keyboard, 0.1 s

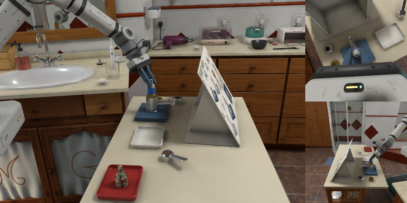R -21 386 1110, 49 82 -29, -51 0 -86, 23. Camera 533, -2 39 92, 100 4 0

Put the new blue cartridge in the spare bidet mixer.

> f3 x10
